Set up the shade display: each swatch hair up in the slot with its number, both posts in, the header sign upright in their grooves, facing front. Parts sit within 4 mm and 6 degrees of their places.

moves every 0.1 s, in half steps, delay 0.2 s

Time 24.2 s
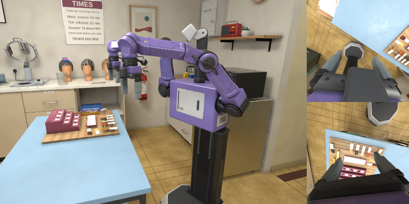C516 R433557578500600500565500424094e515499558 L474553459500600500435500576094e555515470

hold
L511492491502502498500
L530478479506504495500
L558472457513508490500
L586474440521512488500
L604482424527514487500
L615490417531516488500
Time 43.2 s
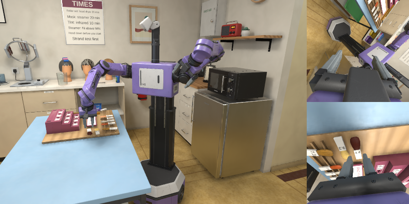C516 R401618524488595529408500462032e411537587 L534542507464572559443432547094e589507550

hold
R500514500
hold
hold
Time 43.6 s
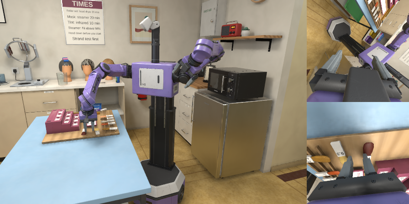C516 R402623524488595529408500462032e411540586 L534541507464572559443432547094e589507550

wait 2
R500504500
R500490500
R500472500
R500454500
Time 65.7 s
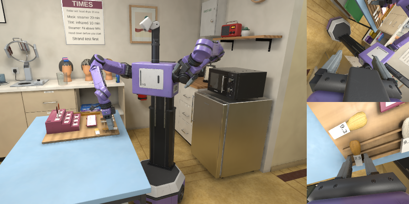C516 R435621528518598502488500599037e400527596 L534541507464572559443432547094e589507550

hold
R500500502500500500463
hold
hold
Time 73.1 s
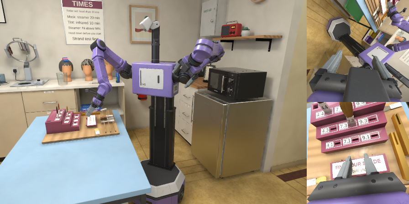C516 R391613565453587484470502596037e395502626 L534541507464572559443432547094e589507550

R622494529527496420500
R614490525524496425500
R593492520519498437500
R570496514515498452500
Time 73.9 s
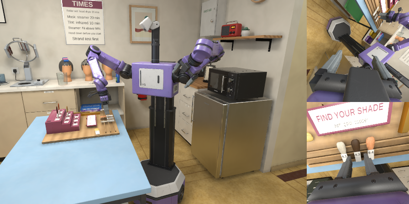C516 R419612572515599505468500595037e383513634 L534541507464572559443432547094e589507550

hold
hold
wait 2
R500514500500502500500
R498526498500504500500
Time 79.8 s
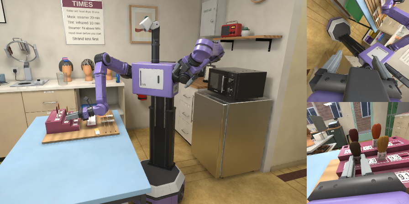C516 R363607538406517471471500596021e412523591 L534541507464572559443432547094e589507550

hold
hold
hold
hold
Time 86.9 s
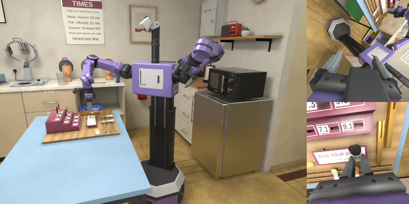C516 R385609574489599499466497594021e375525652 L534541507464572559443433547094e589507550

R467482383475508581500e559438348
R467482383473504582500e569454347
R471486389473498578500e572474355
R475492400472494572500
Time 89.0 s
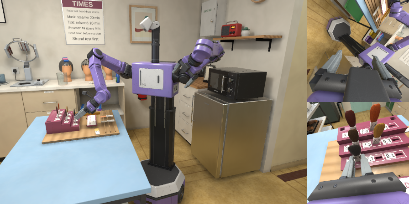C516 R376609542423559477471500596021e395517608 L534541507464572559443432547094e589507550

R500506500
hold
hold
hold
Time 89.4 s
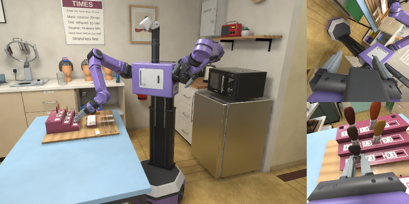C516 R376611542423559476471500596021e395517607 L534541507464572559443432547094e589507550

R500506500
R500514500
R500518500
R500518500
R500514500
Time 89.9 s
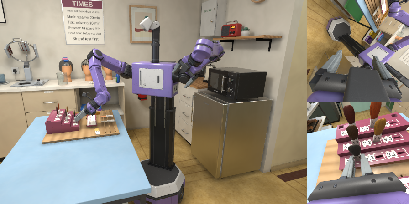C516 R376612542423559476471500596021e395518607 L534541507464572559443432547094e589507550

hold
hold
hold
R500500500500500500512
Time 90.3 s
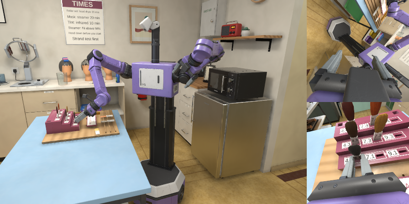C516 R376614542423559477471500596021e395519606 L534541507464572559443432547094e589507550

hold
hold
hold
hold
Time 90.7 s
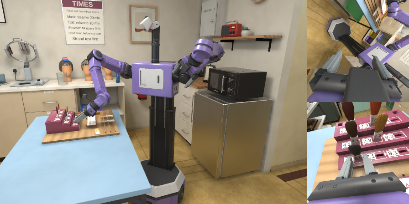C516 R376614542423559477471500596033e395519606 L534541507464572559443432547094e589507550

hold
R515472508500500500504e499484512
R528444515498504498500e503464524
R519410530493522491500e497446547
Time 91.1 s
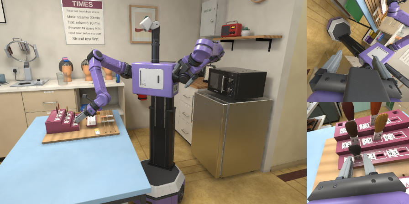C516 R376614542423559477471500596035e395519606 L534541507464572559443432547094e589507550

R499392544488544481500e493438565
R476392557485564474500
R463404565481576472500
R455422567479584476500
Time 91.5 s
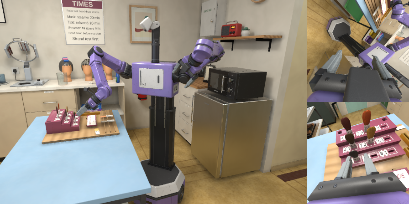C516 R377600547424563486486506599037e394510614 L534541507463572559443432547094e589507550

R453434568480590482500e508466533
R455444565481592488500e514472519
R457452563481594494500e519478506
R457462561482594500500e523480493
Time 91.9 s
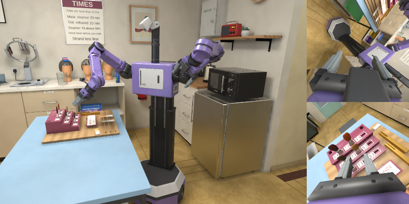C516 R370589557431572510530516594037e395504621 L534541507464572559443432547094e589507550

R456468559483594506500e526484483
R458474555483594512500e527488475
R460476553484592516500e527492471
R463480548484590520500e526498467
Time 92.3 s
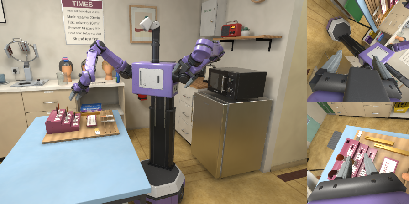C516 R364584566441573534570524568037e398502620 L534541507464572559443432547094e589507550

R463484546485590524500e524502465
R465488544485588528500e522508461
R465492542485588530500e518512462
R466496540485586532500e514516464
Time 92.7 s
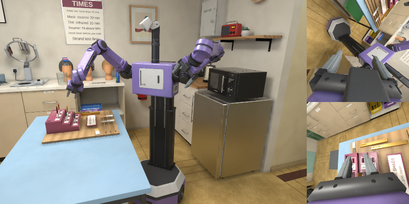C516 R358581573454571553589537527037e402501615 L534541507464572559443432547094e589507550

R468498538486586534500e510520465
R468502536484584536500e506524467
R467504532484584538500e503526472
R467506532484582538500e497526476
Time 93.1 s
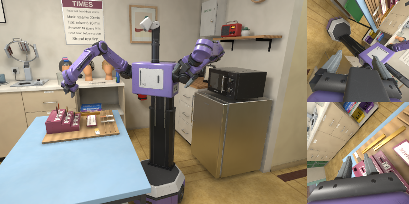C516 R353581579469570565584552484037e404504610 L534541507464572559443432547094e589507550

R467508530482582540500e494526479
R467512528483580542500e490526485
R467516526481580542500
R466518524481580544500
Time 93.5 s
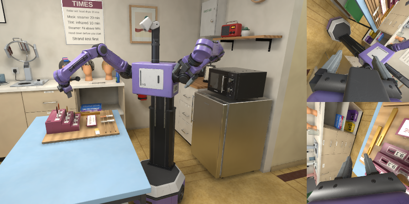C516 R348582583484571569557564448037e403508607 L534541507464572559443432547094e589507550

R466520522479580545500
R464524522477578545500
R464528520477578545500
R464532518475578543500
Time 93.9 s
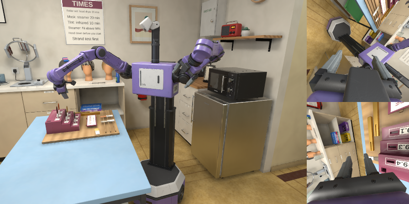C516 R343585587495576565515565425037e401511606 L534541507464572559443432547094e589507550

R462534516473578543500
R461538514471576544500
R461542514469576544500e482494522
R461546512466576542500
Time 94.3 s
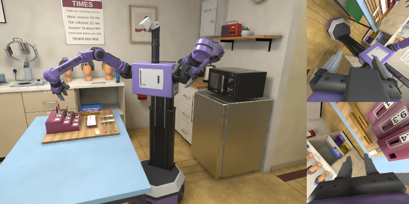C516 R338590589502584555469553421037e399513607 L534541507464572559443432547094e589507550

R461550510464576540500
R461556508462576540500
R460562506462574538500
R460570504460572537500
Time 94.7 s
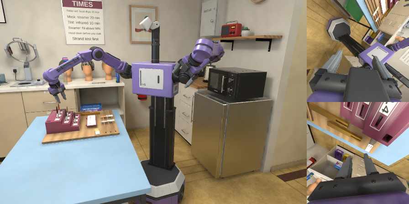C516 R332597591502592538431529434037e396512610 L534541507464572559443432547094e589507550

R462576502461568533500
R470580503470550523500
R478574502481530514500
R488554501
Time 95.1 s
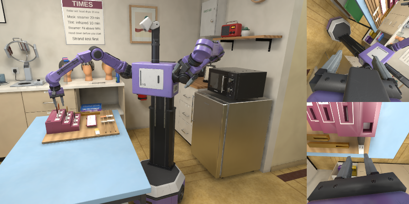C516 R326608591496598520409504460037e394513612 L534541507464572559443432547094e589507550

R494532501
hold
hold
hold
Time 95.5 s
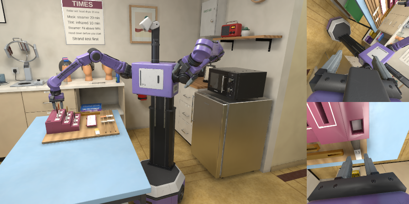C516 R325615591494598516406500465037e393515612 L533541507464572559443432547094e589507550

hold
hold
R502512500500502500500
R502522500
R502536500
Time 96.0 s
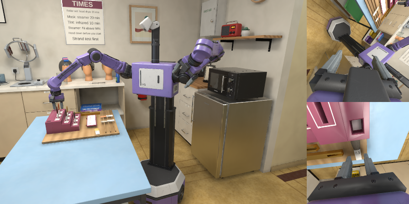C516 R325615591494598516406500465037e392516611 L534541507464572559443432547094e589507550

R500542500
R500542500
R500538500
R500524500
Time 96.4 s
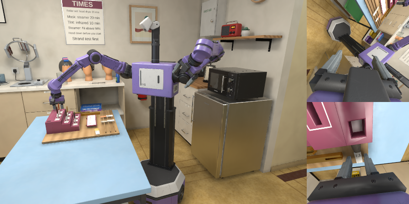C516 R325621592494598516406500466037e391519610 L534541507464572559443432547094e589507550

R500514500
hold
hold
hold
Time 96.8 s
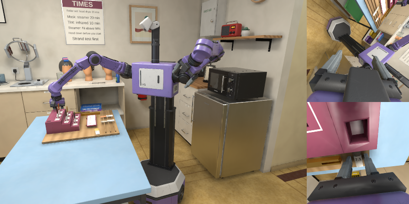C516 R325624591494598516406500466037e391521610 L534541507464572559443432547094e589507550

R500500500500500500463
hold
hold
hold
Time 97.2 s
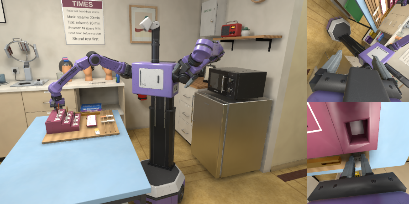C516 R325624591494598516406500466021e391521610 L534541507464572559443432547094e589507550

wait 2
R498470502498502504500
R498440504493504511500
R494418505483510528500
R497412506473518543500
R499420508462522557500
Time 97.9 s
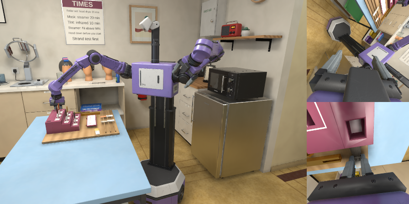C516 R324618592490599514406495467021e393515611 L533541507464572559443433547094e589507550

R503426508457526563500
R510434503451526564500
R519440494446526560500
R534446484442528553500
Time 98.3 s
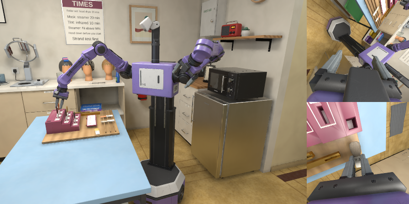C516 R325607592462592496409462483021e405500614 L534541507464572559443432547094e589507550

R549452472434530544500
R562458461429534534500e517458562
R569464452426536524500e505470558
R576472443426536518500e495484543
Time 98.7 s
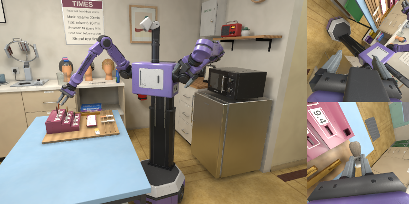C516 R331599589439575477421440512021e411491622 L534541507464572559443432547094e589507550

R580478439423538515500e487496528
R581482434423538513500e483508506
R581488433423538511500e480520480
R581492431423540511500e484532449
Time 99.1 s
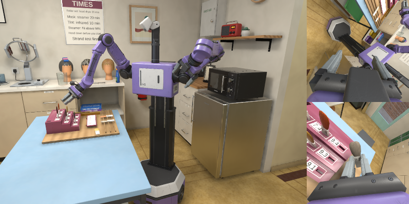C516 R343596580427558464432445550021e410489627 L534541507464572559443432547094e589507550

R580500429425540512500e489546421
R580508429425542512500e500560395
R582516428425542514500e513576380
R580532429429540514500e523592369
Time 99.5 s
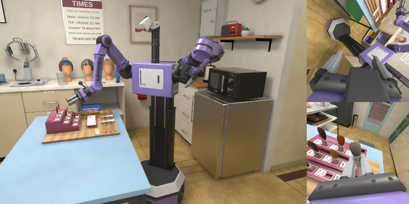C516 R354595570416538461448467579021e409494618 L534541507464572559443433547094e589507550

R577546435435536513500
R561558451453528509500
R543560467
R524546483
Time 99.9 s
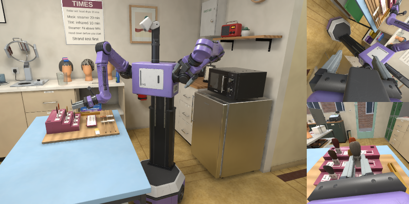C516 R366600560407520469467495594021e412508600 L534541507464572559443433547094e589507550

hold
hold
hold
hold
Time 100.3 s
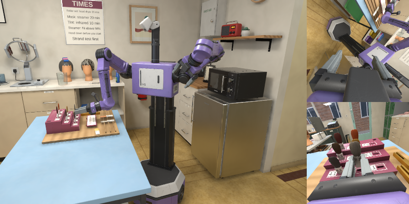C516 R369605558406518471470500596021e413514594 L534541507464572559443432547094e589507550

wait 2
R500508502
R502516502
R502524502498500502500
R500526500
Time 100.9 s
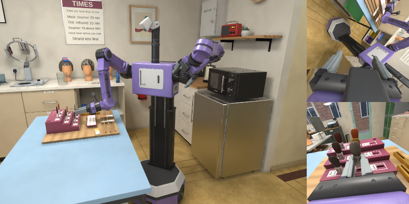C516 R369606558406518471470500595021e413515594 L534541507464572559443432547094e589507550

R500528500
R500528500500500500500
R500526500
R500522500
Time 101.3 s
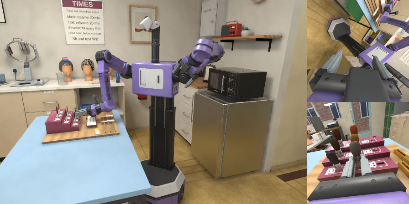C516 R369610558406517471470500596021e414519591 L534541507464572559443432547094e589507550

hold
hold
hold
hold
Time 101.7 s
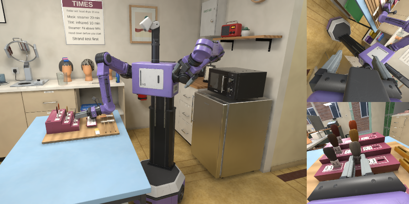C516 R369613558406517471470500596021e413522590 L534541507464572559443432547094e589507550

R500502500500500500512
hold
hold
hold
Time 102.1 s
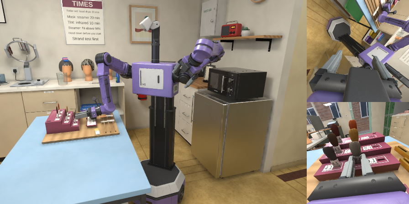C516 R369613558406517471470500596033e413522590 L534541507464572559443432547094e589507550

hold
hold
R523490507502500496504
R542484515503500490500
R553484522509502471500
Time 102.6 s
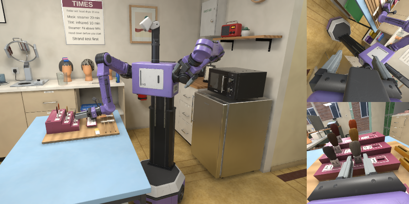C516 R369613558406517471470500596037e413522590 L534541507464572559443432547094e589507550

R553490524514504448500e445428581
R549500527518506432500
R551510526521504421500
R553514528523504417500
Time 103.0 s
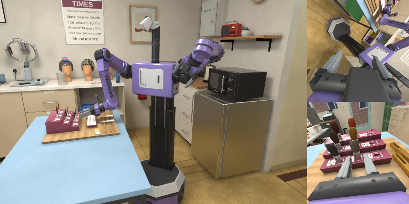C516 R377611562411537474472500596037e408512599 L534542507463572559443432547094e589507550

R557514528523502415500
R561512527522502413500
R565512527522500413500
R568510529520500413500
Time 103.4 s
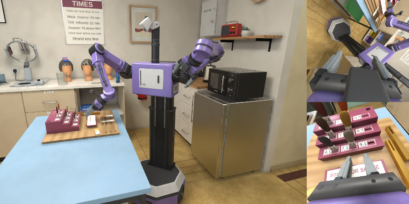C516 R385613566433573483474499597037e393508619 L534541507464572559443432547094e589507550

R572506530520498413500
R578502535522498413500
R587496542522496413500
R601488553521496419500
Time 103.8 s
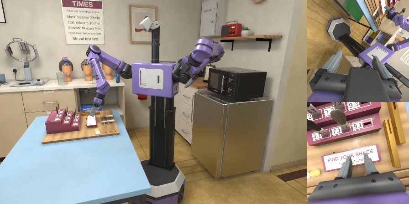C516 R395615571471595493474499596037e383513636 L534541507464572559443432547094e589507550

R610482562518494428500
R601484559514494446500
R582490549510494463500
R552496530
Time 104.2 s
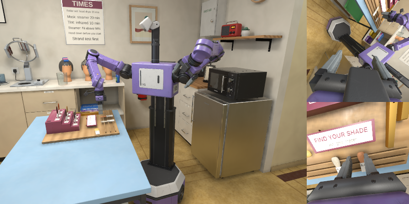C516 R410613579508600503471500596037e377520647 L534541507464572559443432547094e589507550

hold
R511500507502500496500
hold
hold
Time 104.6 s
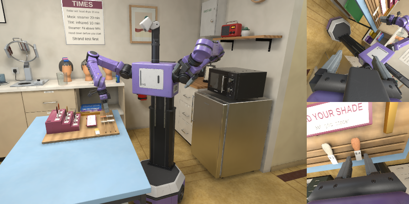C516 R416612583516599505469500595037e376522650 L534541507464572559443432547094e589507550

hold
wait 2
R502512500
R502524500500502500500
R502536500
